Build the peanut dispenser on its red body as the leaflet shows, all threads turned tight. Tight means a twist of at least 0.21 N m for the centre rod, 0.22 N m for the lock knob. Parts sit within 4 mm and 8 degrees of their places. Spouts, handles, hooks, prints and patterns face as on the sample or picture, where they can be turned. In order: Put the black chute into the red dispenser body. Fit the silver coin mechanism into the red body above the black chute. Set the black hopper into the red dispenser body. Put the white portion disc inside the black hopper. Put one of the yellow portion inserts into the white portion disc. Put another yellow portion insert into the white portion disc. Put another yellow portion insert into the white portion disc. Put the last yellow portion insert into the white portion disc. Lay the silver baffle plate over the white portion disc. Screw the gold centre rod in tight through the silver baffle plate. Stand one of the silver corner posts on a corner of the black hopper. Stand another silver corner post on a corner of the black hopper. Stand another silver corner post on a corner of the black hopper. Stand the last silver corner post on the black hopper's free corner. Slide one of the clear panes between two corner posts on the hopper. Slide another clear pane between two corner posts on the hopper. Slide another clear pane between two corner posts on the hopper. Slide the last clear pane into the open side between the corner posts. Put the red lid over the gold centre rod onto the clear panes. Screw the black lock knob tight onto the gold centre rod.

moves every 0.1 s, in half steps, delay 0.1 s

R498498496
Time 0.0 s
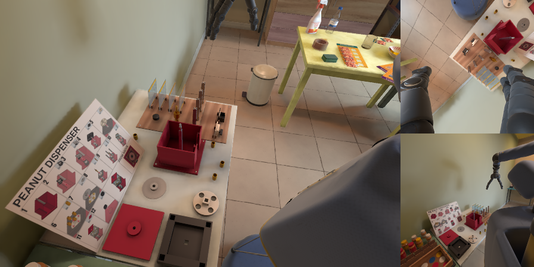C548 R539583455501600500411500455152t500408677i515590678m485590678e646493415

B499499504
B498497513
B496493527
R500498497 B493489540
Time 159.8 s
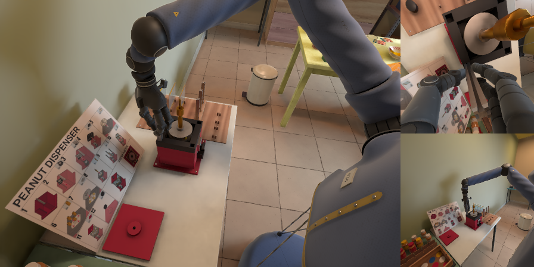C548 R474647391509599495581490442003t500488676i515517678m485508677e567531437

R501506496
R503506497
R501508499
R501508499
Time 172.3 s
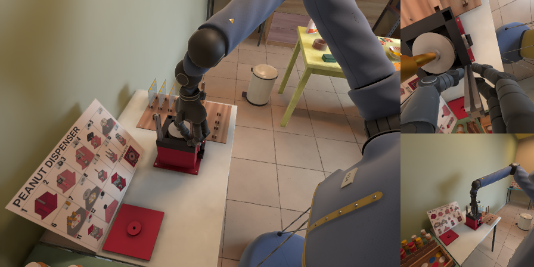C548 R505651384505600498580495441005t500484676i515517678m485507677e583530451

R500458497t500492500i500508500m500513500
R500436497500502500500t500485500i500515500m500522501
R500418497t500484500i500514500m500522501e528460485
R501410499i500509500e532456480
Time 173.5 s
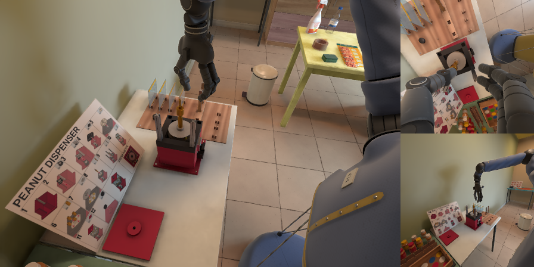C548 R507610404504600498580496440046t500465676i515533678m485533678e607508445

R511496604e534506528
R513500601
R513506601504498501500
R513520598
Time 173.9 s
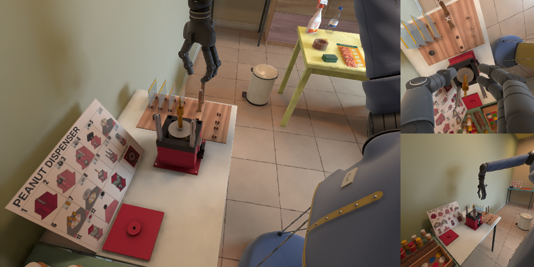C548 R509609427503600498581496441046t500465676i515533678m485533678e615509451

R512536594e517526535
R510554584503500503500e512536543
R509568573503498503500e507550555
R510580563
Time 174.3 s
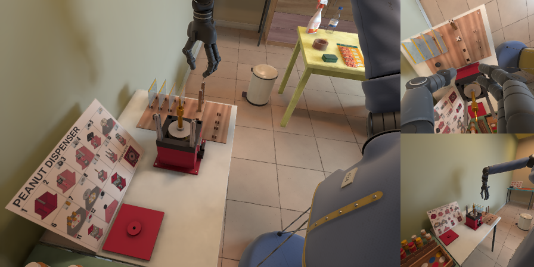C548 R511619447502600499581498442046t500465676i515533678m485533678e620514459

R508588556
R507588552501498501500
R507584552503498503500
R506574544
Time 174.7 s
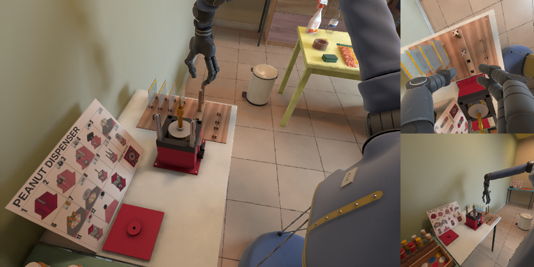C548 R513638460501600499582498443046t500465676i515533678m485533678e620526470

R506564532
R504546520
R503528506
R501510499
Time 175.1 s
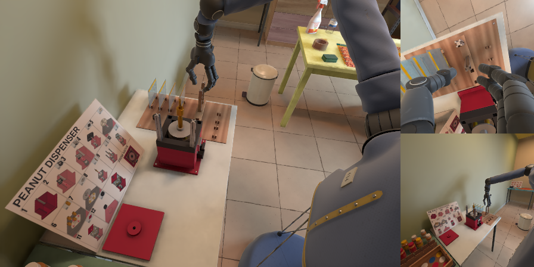C548 R514651467501600500582499443046t500465676i515533678m485533678e620534476

hold
hold
R500514497t500504500i500495500m500495500e495534520
R500532497e493556534
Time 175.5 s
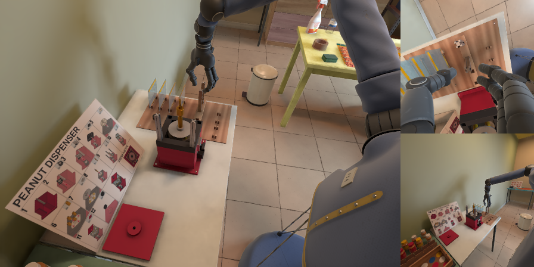C548 R514653466500600500582500443045t500465676i515533678m485533678e620537478

R500554500t500504500i500495500m500495500
R500564497500498500500t500504500i500495500m500495500
R500570494t500504500i500495500m500495500
R500568497t500504500i500495500m500495500e490554526
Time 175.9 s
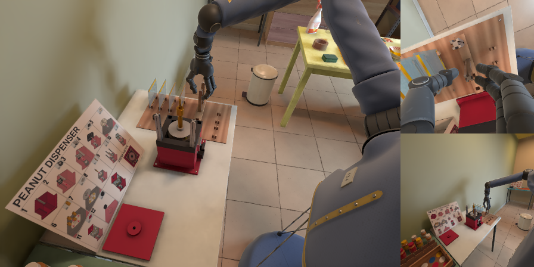C548 R514665467501600500583499444034t500470676i515527678m485527678e618545482

R501564499t500504500i500495500m500495500e492564530
R501554499t500504500i500495500m500495500e491556524
R500538497t500504500i500495500m500495500e494532513
R501524496t500504500i500495500m500495500
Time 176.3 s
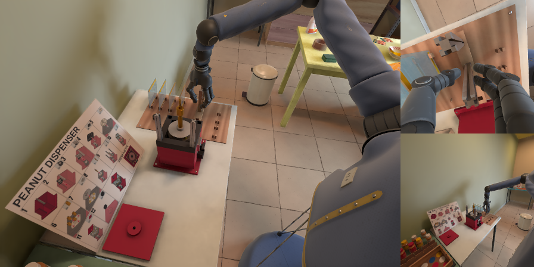C548 R513679467501600500583499444022t500476676i515521678m485521678e615557487

R501508496t500504500i500495500m500495500
R501500499t500504501i500495500m500495500
Rt500504501i500495500m500495500
Rt500504500i500494500m500495500
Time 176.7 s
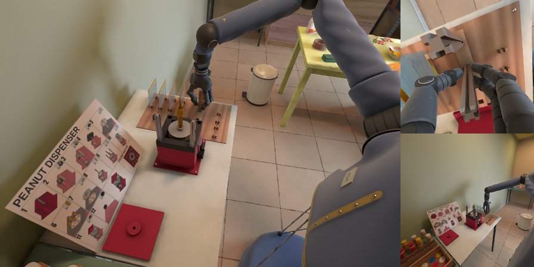C548 R514681467501600500583500444012t500480677i515515678m485515678e615557487

Rt500506500i500494500m500495500
Rt500501500i500499500m500495500
Ri500500499m500494500
Rt500504498i500495498m500498499
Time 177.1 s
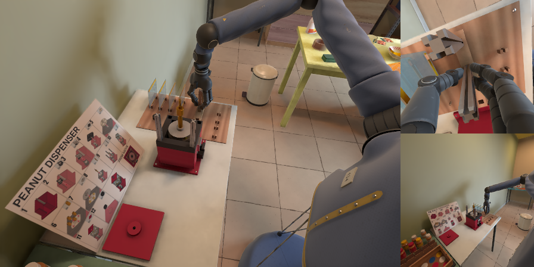C548 R514680467501600500583500444008t500482678i515515679m485510679e615557487

Rt500508497i500492497m500498498
hold
Ri500492497
Rm500498499
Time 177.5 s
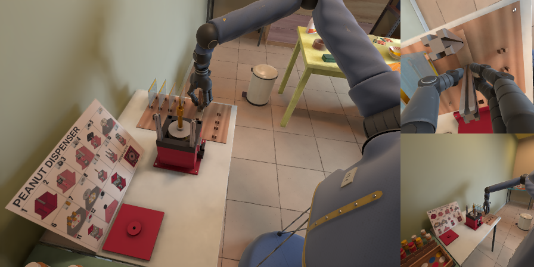C548 R514681467501600500583500444005t500483677i515514679m485509677e615557487

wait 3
R500480497
R500462494
R500448479
R501442460
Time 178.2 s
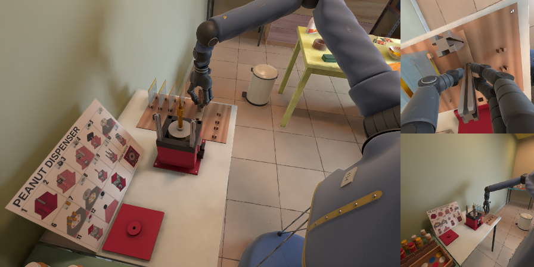C548 R513677466500600500583500444005t500483677i515514679m485509677e615556487

R498436436499502499500t500508497i500490497
R496432418t500509496i500490496m500497499e486464477
R496430412499502499500i500489496e483462474
R496430412497502497500e483464474
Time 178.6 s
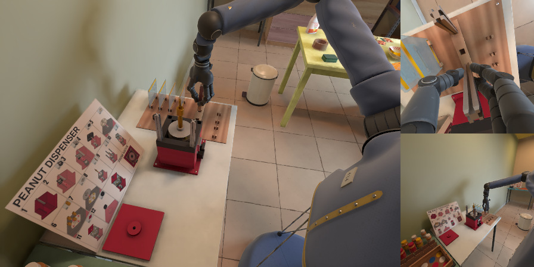C548 R513664454500600500582499443005t500484677i515514679m485509677e615549483

R496428412496502499500e482466473
R497430414497504497500e483466471
R497428411e484448458
R497432411497502497500e486436450
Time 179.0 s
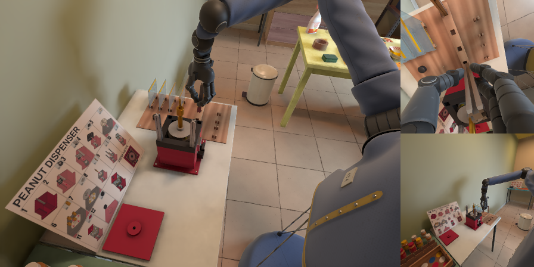C548 R512650436501600498581498441004t500484676i515514679m485508677e611540477

R497442414496502499500e485450457
R498460422e482476473
R499490445e480498487
R500516467e479512500
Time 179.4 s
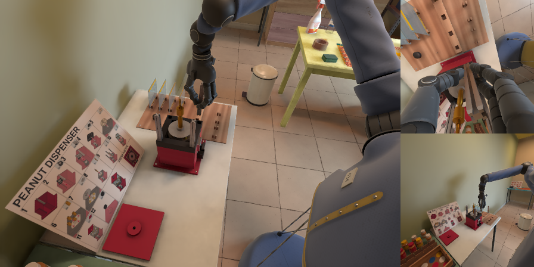C548 R512638418502600497580497440004t500484676i515514679m485508677e608529467

R499528486499500499500e485520508
R500524494e489518509
R501514496e496512507
hold
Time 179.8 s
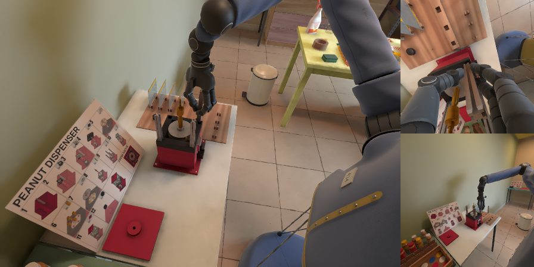C548 R511643414503600496580496440004t500484676i515514679m485508677e605531467

hold
hold
hold
Ri500488495m500499500
hold
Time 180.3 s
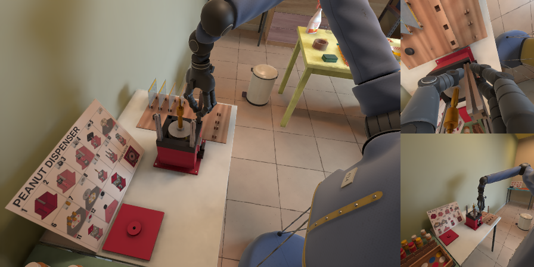C548 R511644414503600496580496440004t500484676i515514679m485508677e605531467

hold
R500498497500502497500
R499502499500504494500
R499504499501504493500
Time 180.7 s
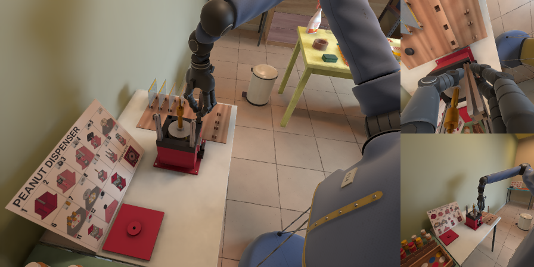C548 R511644414503600496580495440004t500484676i515514679m485509677e604531467

R500506497
R501508499
R503508500
R503508497
